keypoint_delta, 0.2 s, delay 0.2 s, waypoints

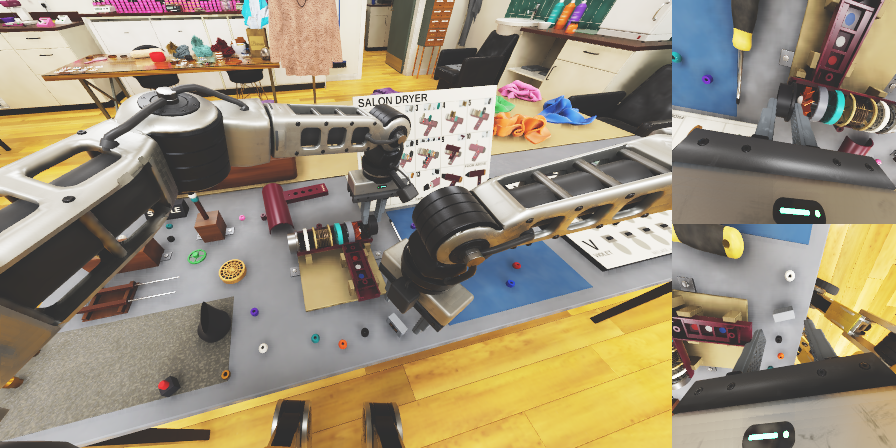R 115 371 151, 0 100 0, 56 0 -83, 55. L 82 372 369, 0 100 0, -97 0 -23, 21. Base. Head 1 47. Camera 456, 0 73 68, 100 0 0

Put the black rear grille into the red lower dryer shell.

R501499500499501500499501500 L500514500508500502493500498 B500500500
